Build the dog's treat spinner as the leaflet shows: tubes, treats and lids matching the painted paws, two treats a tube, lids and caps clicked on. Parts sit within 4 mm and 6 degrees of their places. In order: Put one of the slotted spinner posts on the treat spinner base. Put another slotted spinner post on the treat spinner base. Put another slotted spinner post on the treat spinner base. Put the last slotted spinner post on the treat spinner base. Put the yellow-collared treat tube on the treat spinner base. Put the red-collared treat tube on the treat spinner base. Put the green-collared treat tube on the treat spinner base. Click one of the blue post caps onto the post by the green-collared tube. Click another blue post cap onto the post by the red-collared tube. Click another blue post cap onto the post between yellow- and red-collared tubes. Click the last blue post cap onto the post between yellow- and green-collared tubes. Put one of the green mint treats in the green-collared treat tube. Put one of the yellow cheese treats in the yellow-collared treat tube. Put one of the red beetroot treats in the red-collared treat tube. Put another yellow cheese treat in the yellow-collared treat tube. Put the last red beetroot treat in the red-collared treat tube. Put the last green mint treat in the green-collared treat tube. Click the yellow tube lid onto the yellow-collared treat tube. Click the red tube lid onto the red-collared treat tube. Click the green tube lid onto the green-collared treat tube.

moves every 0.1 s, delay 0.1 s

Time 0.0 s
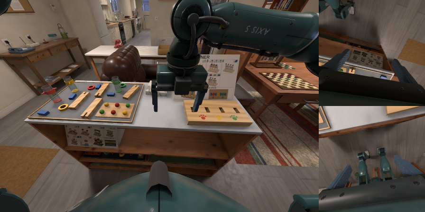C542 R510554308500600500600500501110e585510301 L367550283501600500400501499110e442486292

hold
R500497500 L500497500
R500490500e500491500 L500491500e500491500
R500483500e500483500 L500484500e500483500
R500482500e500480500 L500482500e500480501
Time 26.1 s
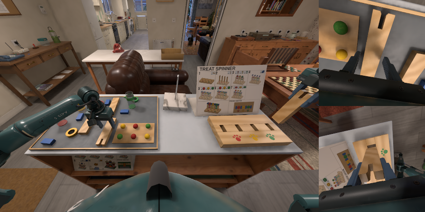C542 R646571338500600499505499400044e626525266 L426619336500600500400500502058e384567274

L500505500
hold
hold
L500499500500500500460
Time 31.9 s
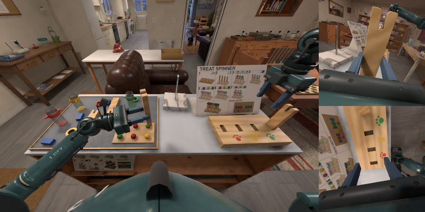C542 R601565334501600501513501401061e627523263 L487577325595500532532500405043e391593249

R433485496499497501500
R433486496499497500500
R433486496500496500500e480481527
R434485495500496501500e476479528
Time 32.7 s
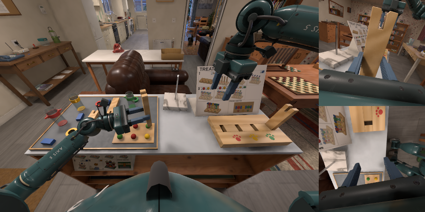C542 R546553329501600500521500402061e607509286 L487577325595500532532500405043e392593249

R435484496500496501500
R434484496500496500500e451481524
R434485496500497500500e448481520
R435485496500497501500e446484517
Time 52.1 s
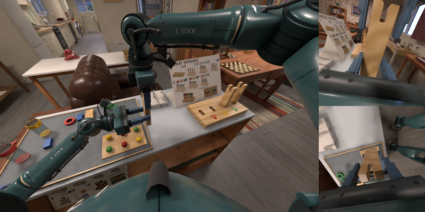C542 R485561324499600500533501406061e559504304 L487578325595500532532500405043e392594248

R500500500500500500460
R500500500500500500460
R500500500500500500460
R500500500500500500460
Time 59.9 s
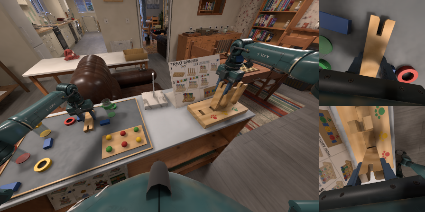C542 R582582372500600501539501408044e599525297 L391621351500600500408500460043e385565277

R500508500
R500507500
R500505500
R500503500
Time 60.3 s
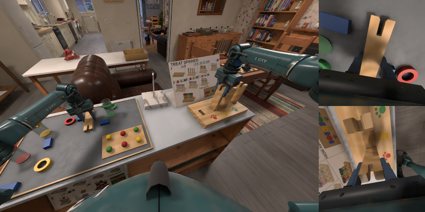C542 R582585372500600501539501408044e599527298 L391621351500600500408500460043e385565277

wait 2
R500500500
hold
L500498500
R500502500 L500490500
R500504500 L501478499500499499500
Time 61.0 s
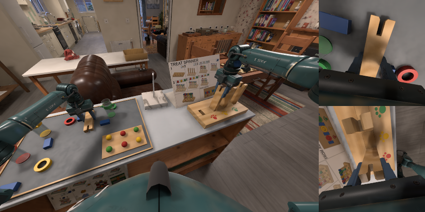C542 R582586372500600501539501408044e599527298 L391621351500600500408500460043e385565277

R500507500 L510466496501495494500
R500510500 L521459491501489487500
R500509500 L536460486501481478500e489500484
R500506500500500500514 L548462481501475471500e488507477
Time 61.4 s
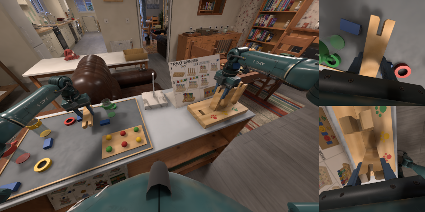C542 R582589372500600501539501408044e599528298 L397607349511599502414511450043e381562273

L554463478499472467500
L554462478497473465500
L555463479494474463500
L555464479492476463500
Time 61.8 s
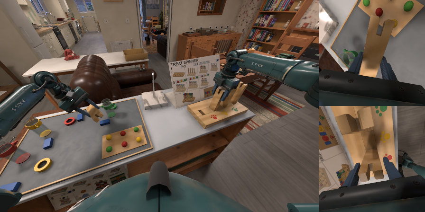C542 R582590372500600501539501408058e599529298 L419592341551585515452542423043e376566261

L556470477489478462500
R500498500 L557478476487481461500
R500491500 L558485476485484461500
R499481499 L558489476483487460500
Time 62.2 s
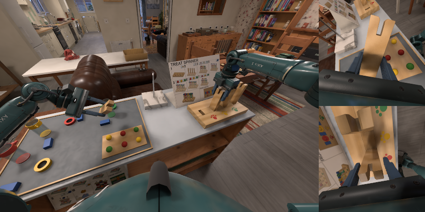C542 R582590372500600501539501408058e599528298 L443582332581552525502542409043e375572248

R495467498e499483498 L557491476482490461500
R489456495e498476497 L554492478483492463500
R476452489 L551493485487495471500
R464455482500501500503 L548496494491497480500
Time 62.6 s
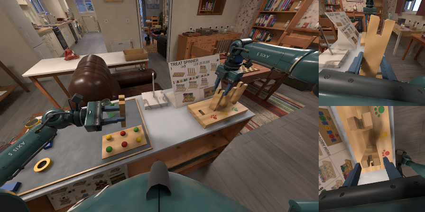C542 R579575370500600501539501408058e599520296 L467578323595511531530510405043e384587240

R457457479 L544497504495499489500
R454458478499501500500 L539499509
R452457477499501500500 L528499509
R452458477499501500500 L518500506
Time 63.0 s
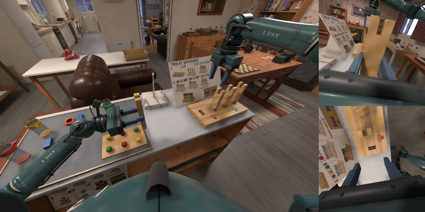C542 R561557361501600501538501407061e596511295 L485577325595500532532500405043e392594248

R451462476499501500500 L508500503
R448470475499501501500e479479502
R445482474500502501500
R441493472
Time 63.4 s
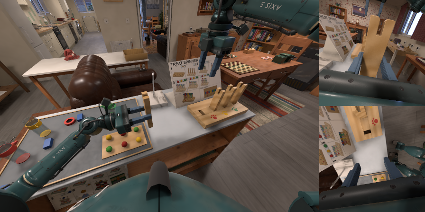C542 R540543351500600500536500407061e588502296 L488577326595500532532500405043e393594250

R440503471500501500500 L500500500
R440508472499501500500
R440511472
R440513472500501501500e465493507
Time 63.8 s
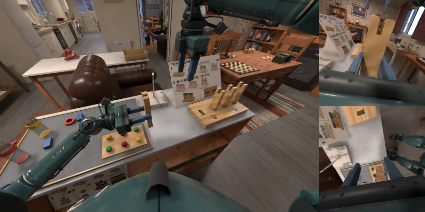C542 R515544339501600500534500406061e576500299 L488577326595500532532500405043e393594250

R442513472500501501500
R446512474
R460509481500501501500
R474506488
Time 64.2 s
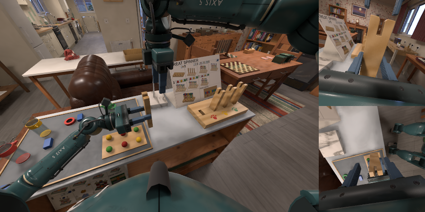C542 R492549327500600500533500406061e562498301 L488577326595500532532500405043e393594250

R488502494
R496501498
hold
hold
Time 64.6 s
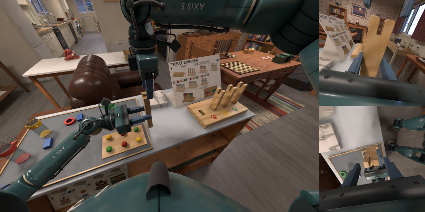C542 R487550325500600500532500405061e560498302 L488577326595500532532500405043e393594250

hold
hold
R496504500499501500500
R492510500
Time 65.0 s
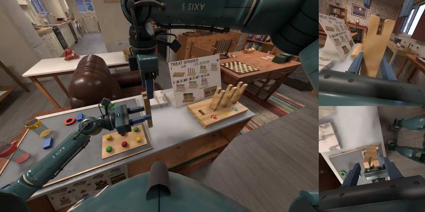C542 R487551325499600500532500405061e559499302 L488577326595500532532500405043e393594250

R493520500
R497527500500501500500
R500529500
R500526500
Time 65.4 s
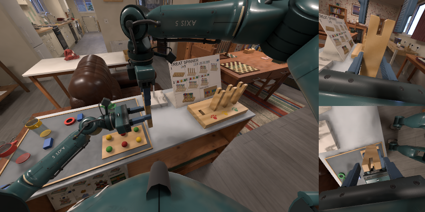C542 R485560325500600499531499405061e558503304 L488577326595500532532500405043e393594250

R500519500
R500512500
R500505499
hold
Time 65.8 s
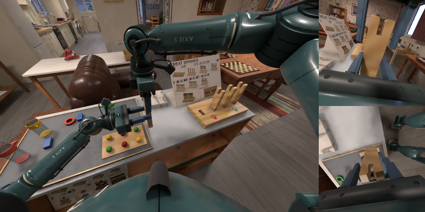C542 R485566325499600499531499405061e558506305 L488577326595500532532500405043e393594250

R500500500
R500500501500500500460
R500500500500500500460
R500500500500500500460
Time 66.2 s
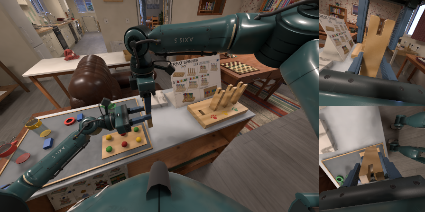C542 R485566325499600499531499405049e558506305 L488577326595500532532500405043e393594250

R500500500500500500460
R500500500500500500490
R500500500500500500490
R500500500500500500490
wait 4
L500500500500500500519
hold
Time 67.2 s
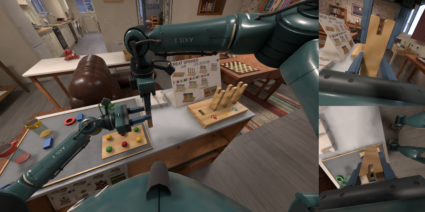C542 R485566325499600500531500405044e558506305 L488577326595500532532500405043e393594250

hold
hold
hold
hold
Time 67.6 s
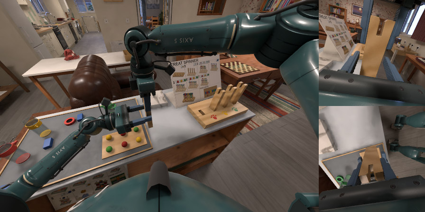C542 R485566325499600499531500405044e558506305 L488577326595500532532500405062e393594250

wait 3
L499500500
L494500498
L486500495
L472501493497500501500
L457503493493499503500
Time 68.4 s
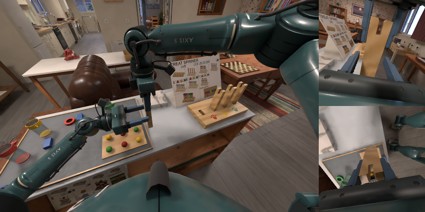C542 R485566325499600499531500405044e558506305 L482577324595501532532499405062e390592245

R504500501 L446505496486498507500
R511500505 L440506500478497511500
R524501512500499500500 L437507504473496513500
R539502519e530501497 L436508505472495514500
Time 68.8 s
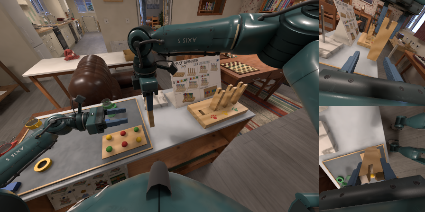C542 R488566327499600500531500405044e560506305 L461579323592519533537482409062e378580239

R551502524500498499500 L434508505472493514500
R556501527 L434507505473491514500
R558503528500498499500 L433507505473489515500
R559503528500498500500 L432508505474488515500
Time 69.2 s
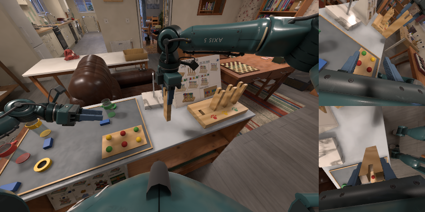C542 R512568338500600500534500406044e578508303 L430582325580553529555456429062e366549237

R559502528500498500500 L431508505475486515500
R559502528e529506490 L430507505477485516500
R559503529500498499500 L429507504478483517500
R559502529 L429507504479482517500
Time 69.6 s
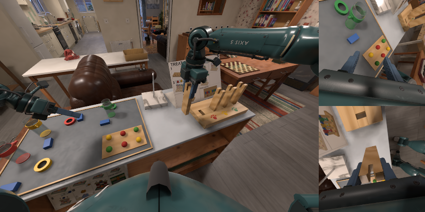C542 R536569351500600500536500407044e591512299 L402585327560577523578452459062e365544239

R558503527500498499500 L429507504480480518500
R554502526 L429507505481479518500
R545502522500499500500 L429506505483479519500
R531501515500499500500 L428506505485478519500
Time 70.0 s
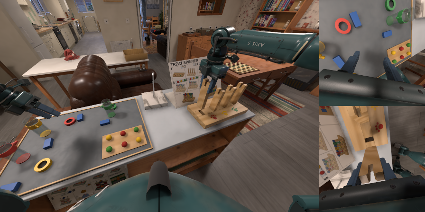C542 R558570361500600499538499407044e597516297 L372587328533593514594467496062e367550248

R517500508 L430505505487478519500
R506499503 L432504504489478519500
L443503503491482517500
L461502502493487513500
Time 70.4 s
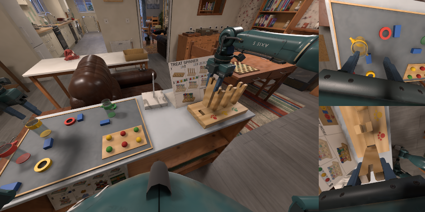C542 R563570364500600499539499408044e598517297 L346588328507600504596492527062e370550259

L478501502496492508500
L490500501
hold
hold
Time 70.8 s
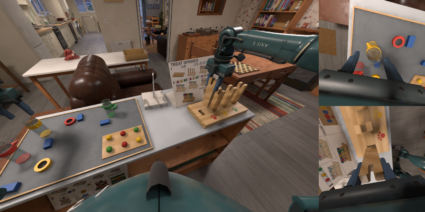C542 R563570364500600500539499408044e597517297 L340588329500600500594500534062e372550263

hold
L501500501500495500500
L502500500500487500500
L503500500500475499500
L503500499499465499500
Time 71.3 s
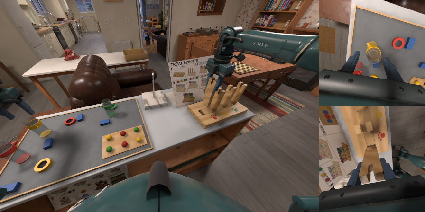C542 R563570364500600500539499408044e597517297 L340588329500600500591500542062e372550262

L504500499499460499500
L505500499500461499500
L504499498500470499500e500505499
L502500499500480499500
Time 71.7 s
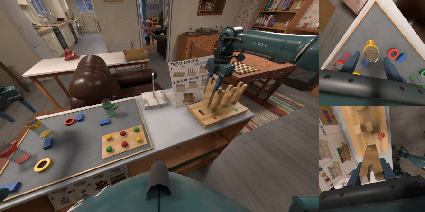C542 R563570364500600500539499408044e597517297 L342588328500600500553500585062e371551261

L501500500500491500500
L500500500500497500500
hold
hold
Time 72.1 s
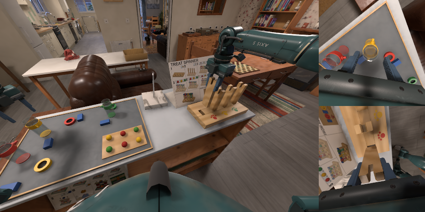C542 R563570364500600500539499408044e597517297 L342587328500600500541500591062e372552262

L503509497499501500500
L506518494499502500500
R500500500 L504524495
L502526498
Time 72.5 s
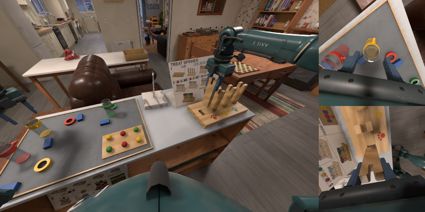C542 R563570364500600500539499408044e597517297 L344592327500600499543501590062e371554259

L500526500
L500524500
L500517500
L500510500
